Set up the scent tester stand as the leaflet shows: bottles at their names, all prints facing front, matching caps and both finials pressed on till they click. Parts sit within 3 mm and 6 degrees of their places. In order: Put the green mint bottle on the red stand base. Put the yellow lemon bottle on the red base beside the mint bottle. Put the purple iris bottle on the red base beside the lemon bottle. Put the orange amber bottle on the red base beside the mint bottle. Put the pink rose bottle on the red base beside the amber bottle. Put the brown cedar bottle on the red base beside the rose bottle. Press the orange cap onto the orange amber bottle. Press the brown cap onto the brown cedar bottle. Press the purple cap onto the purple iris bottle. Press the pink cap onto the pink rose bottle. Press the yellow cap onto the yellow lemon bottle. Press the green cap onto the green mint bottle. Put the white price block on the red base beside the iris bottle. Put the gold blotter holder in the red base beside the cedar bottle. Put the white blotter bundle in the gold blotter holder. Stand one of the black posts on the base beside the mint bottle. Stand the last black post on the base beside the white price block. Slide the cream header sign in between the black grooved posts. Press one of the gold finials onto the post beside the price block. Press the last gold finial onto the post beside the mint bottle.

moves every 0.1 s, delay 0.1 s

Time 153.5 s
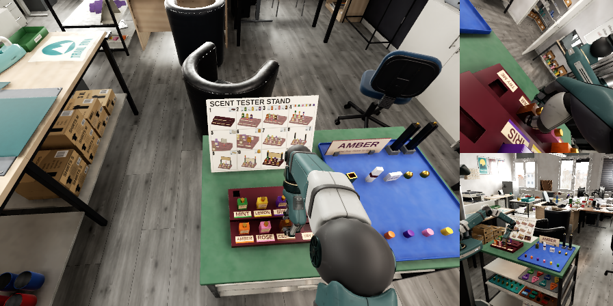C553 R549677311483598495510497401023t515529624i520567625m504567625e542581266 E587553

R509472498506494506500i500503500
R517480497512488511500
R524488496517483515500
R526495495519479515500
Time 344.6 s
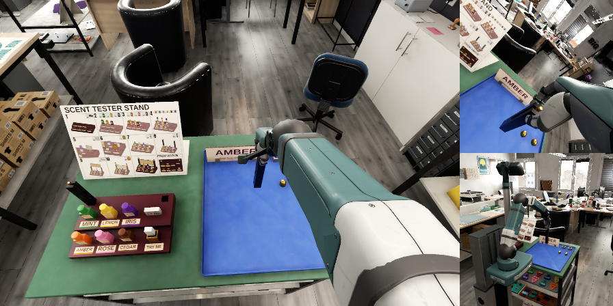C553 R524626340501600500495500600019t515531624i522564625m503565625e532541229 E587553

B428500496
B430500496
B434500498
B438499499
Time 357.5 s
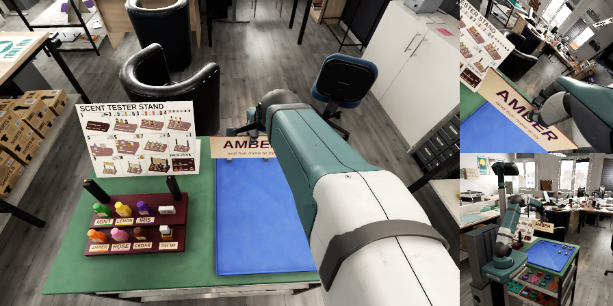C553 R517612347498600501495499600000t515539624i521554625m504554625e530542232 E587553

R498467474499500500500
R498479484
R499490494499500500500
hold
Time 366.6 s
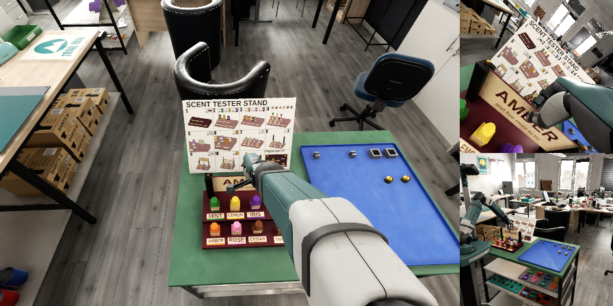C553 R516651340497600506494494600007t515535624i521557625m504558625e529547239 E587553

R520474503500504500500t500487500i500514500m500514500
R539479507500507500500
R550487510499509500500t500498500
R554491510499509500500
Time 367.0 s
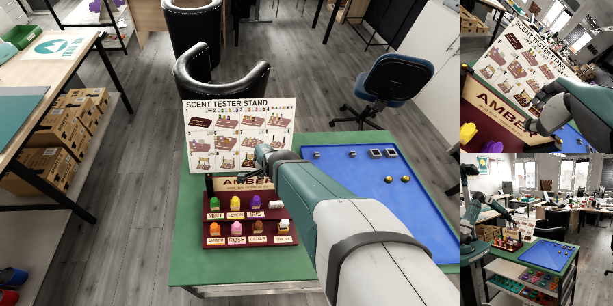C553 R529641342498600506503494600037t515521624i521573626m503574625e533544235 E587553

R555495509499510500500m501500500
R556498509499509500500
R557501510499509499500
R557504510499509499500
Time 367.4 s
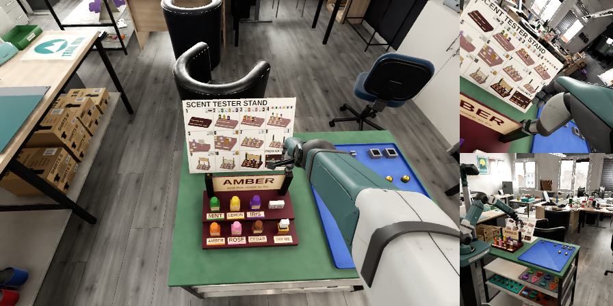C553 R551640347499600504516496599038t515520624i521573626m504574625e540547238 E587553

R555511509499509500500
R553518508500508500500
R551524508500507499500
R549527508500507499500
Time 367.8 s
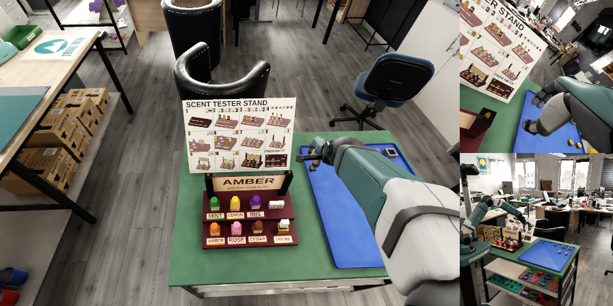C553 R573647350500600503528497596038t515520624i521573626m504574625e548554245 E587553

R549529508500507500500
R548530508500507500500
R548529508499506500500
R547529507499506499500
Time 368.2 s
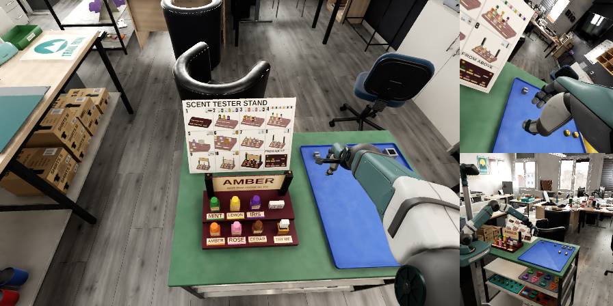C553 R590658353500600502536498593038t515520624i521573626m504574625e555562251 E587553

R548529507500506499500
R548530507500506499500
R547529508500505500500
R544528508500505500500
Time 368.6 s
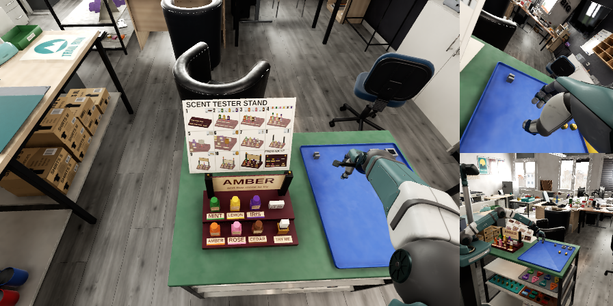C553 R609670357500600501544500590038t515520624i521573626m504574625e565576257 E587553

R537523506500504500500
R528517504500503499500
R515508502
hold
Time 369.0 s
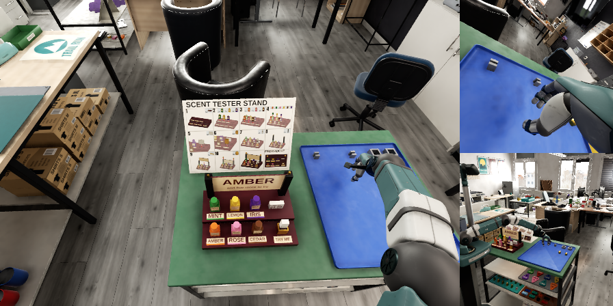C553 R623679359500600500548500587038t515520624i521573626m504574625e572592260 E587553

hold
hold
R501500500 B504500500
B515500499
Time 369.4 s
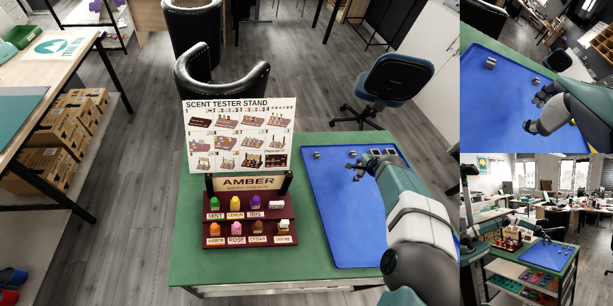C553 R624679359500600500548500587038t515520624i521573626m504574625e573593260 E587553

B531500499
B545500499
R502501500 B554500498
B558500498
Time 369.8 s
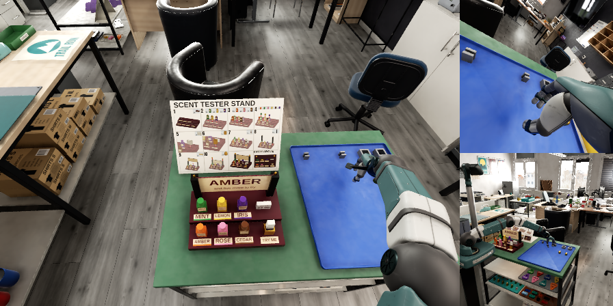C553 R624679359500600500548500587038t515520624i521573626m504574625e573593260 E587553

B555500498
B546500498
B533500498
B516500499
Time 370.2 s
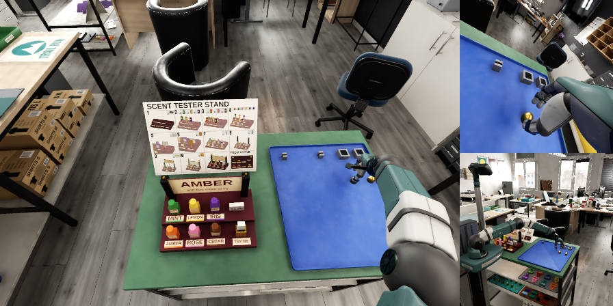C553 R623679359500600500548500587038t515520624i521573626m504574625e570593260 E587553

hold
hold
hold
hold
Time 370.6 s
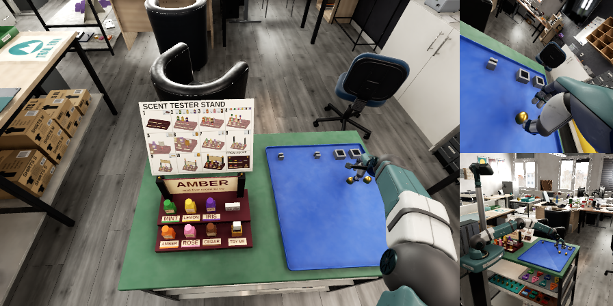C553 R624679359500600500548500588038t515520624i521573626m504574625e573593261 E587553

hold
hold
hold
hold
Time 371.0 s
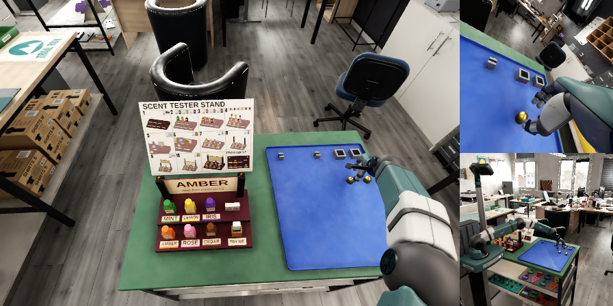C553 R624679359500600500548500587038t515520624i521573626m504574625e573593260 E587553

R499510500
R498520500500500500500
R499526500
R500523500
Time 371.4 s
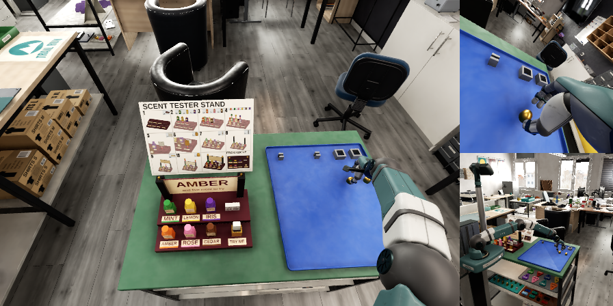C553 R623684359500600500548500588038t515520624i521573626m504574625e573596261 E587553

R500514499
hold
hold
R500500500
Rt500506500i500494500m500494500
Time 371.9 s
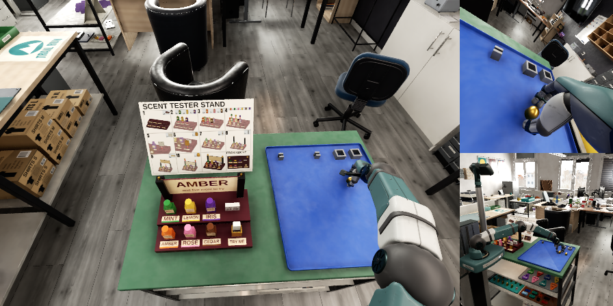C553 R623689359500600500548500588038t515520624i521573626m504574625e574600262 E587553

Rt500512500i500488500m500488500
Rt500511500i500487500m500488500
Rt500509500i500494500m500495500
Rt500500499
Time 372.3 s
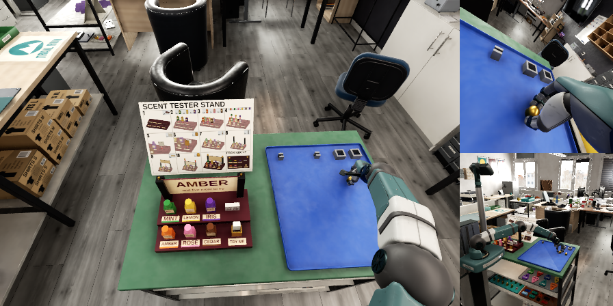C553 R623689359500600500548500588020t515528625i521564626m504563626e574600262 E587553

Rt501512496i499491497m500497498
Rt503523492i499483494m500492497
Rt504531488i499479491m500490496
R499498499
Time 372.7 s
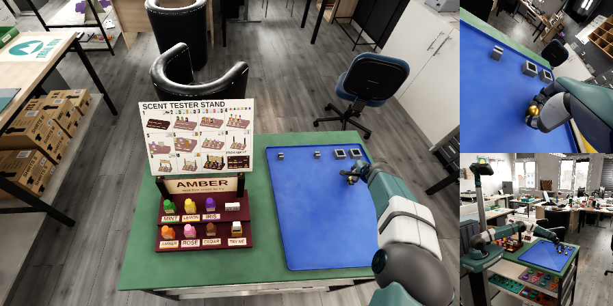C553 R623689359500600500548500588017t515530624i522562626m504562625e574600262 E587553

R495489499500499500500t504530488i498478491m500490496
R487478498500498500500
R472473495500497500500
R458475492500495500500
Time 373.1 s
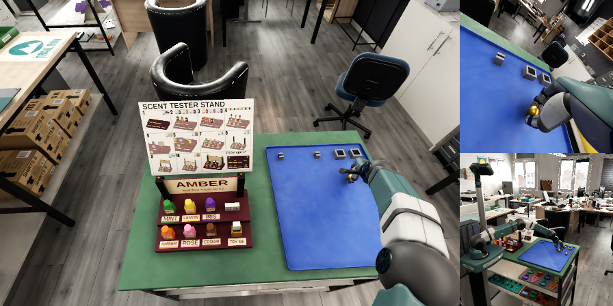C553 R620684359500600500547500588017t514530624i519562625m503561625e572595261 E587553

R451477491500494500500
R450477491499493500500
R449477491499493500500
R448477492499493501500
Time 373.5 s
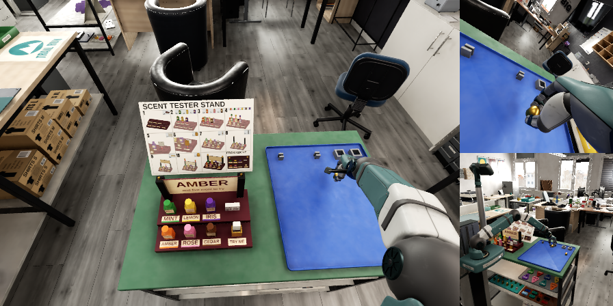C553 R598673355501600501538499593017t515530624i519562625m503561625e561573257 E587553

R448477492499493501500
R449477492500493500500
R448477491500492500500
R448477491499492500500
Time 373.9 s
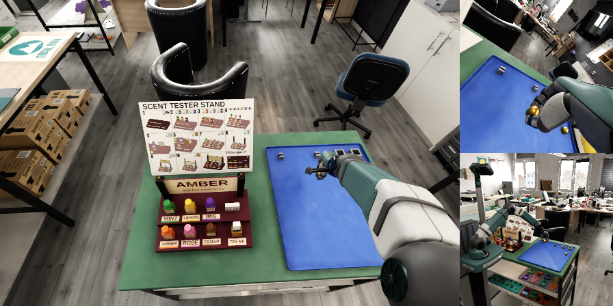C553 R579665351501600501529499596016t515530624i519562625m503561625e554564253 E587553

R448477492499492501500
R448478492499492501500
R448478491499492500500t503530488m501492497
R448477491500491500500
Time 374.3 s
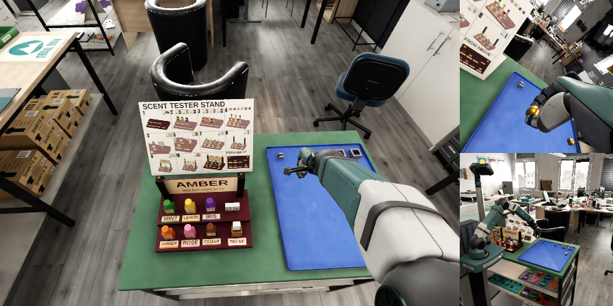C553 R556654347501600500516500599017t515530624i519562625m503561625e543553245 E587553

R448477492500491500500
R448477492499491501500
R448477491499491501500
R448478491500491500500
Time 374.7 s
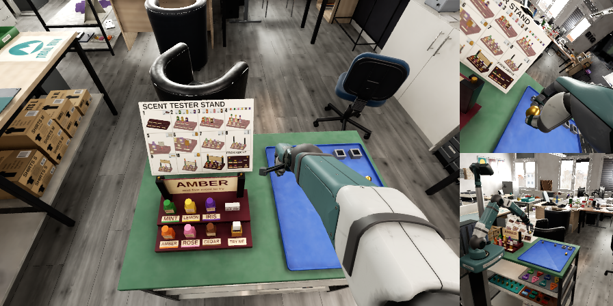C553 R535645344501600500503500600017t514530624i519562625m503561625e535547239 E587553

R447481491500491500500
R447484491500491500500
R455489493499492500500
R467493494499494500500
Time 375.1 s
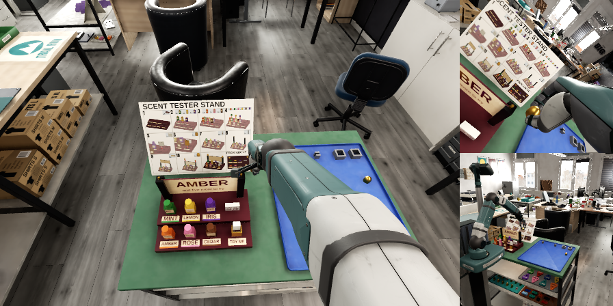C553 R517638341501600501491499600017t514530624i519562625m503561625e530544235 E587553

R481497497
Rt502530487
hold
hold
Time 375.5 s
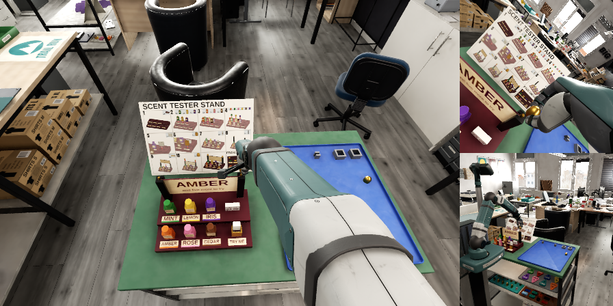C553 R511637339500600500487500599016t513530624i519562625m503562625e528544234 E587553

hold
hold
R498501499502500501500
R496503498504501501500
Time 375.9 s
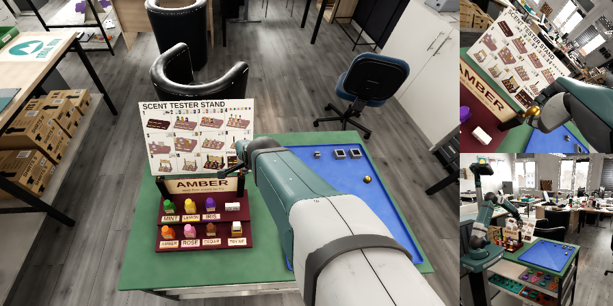C553 R510637339500600501488499599016t512530624i519562625m503562625e527544233 E587553

R497507499
R499511499
R500511500500500500500
R500508500t505529489m501490496
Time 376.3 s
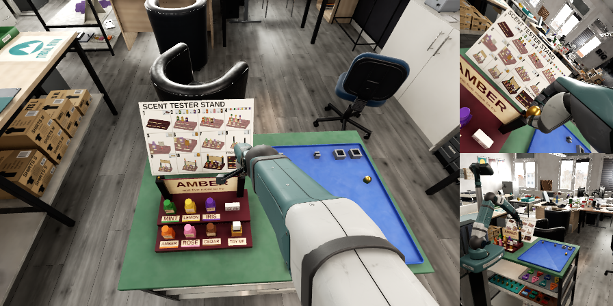C553 R510641339499600503488497599016t512530624i519562625m503562625e527544234 E587553

R500504500
hold
hold
hold
hold
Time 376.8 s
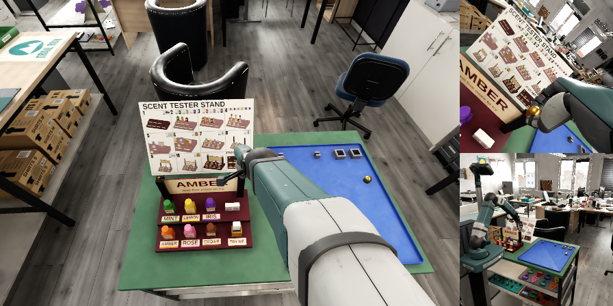C553 R510642339499600503488497599017t513530624i519562625m503562625e527544235 E587553

R500502500
R500504500
R500506500
R500506499
R500504499
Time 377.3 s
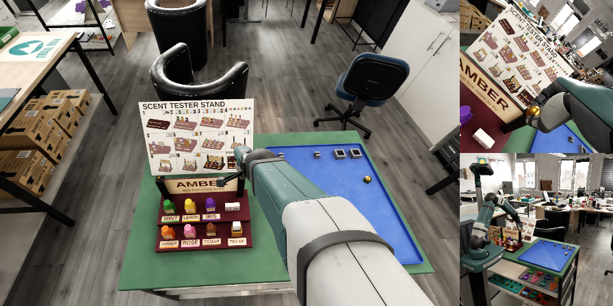C553 R510644340499600503488497599017t513530624i519562625m503562625e527545236 E587553

hold
hold
R500500500
R500502500
R500504500
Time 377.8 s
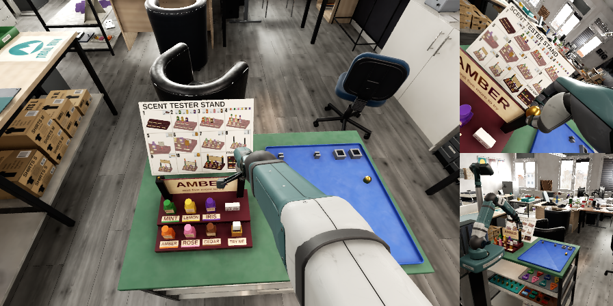C553 R510645339499600503488497599017t513530624i519562625m503562625e527545236 E587553

R500506500
R500508499
R500510500
R500512500
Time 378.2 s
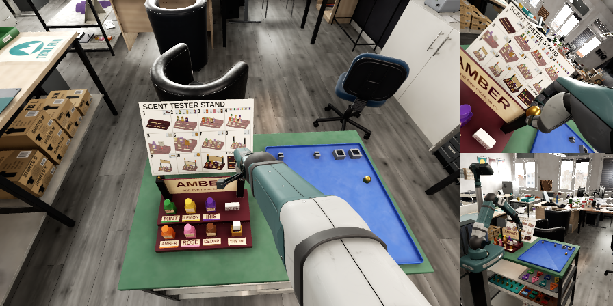C553 R509646340499600504488496599016t513530624i519562625m503561625e527546237 E587553

R501513500
R501514499t506530488
R500501501499500500500
R500500500
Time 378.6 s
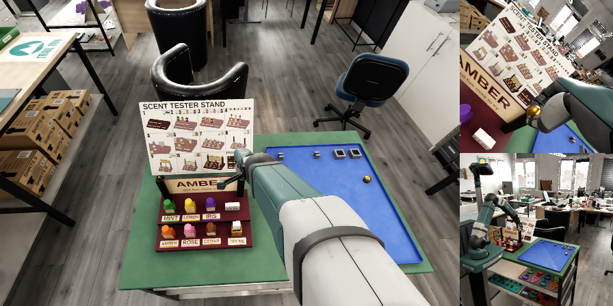C553 R510646340499600504488496599016t513530624i519562625m504561625e527546237 E587553

hold
hold
hold
hold
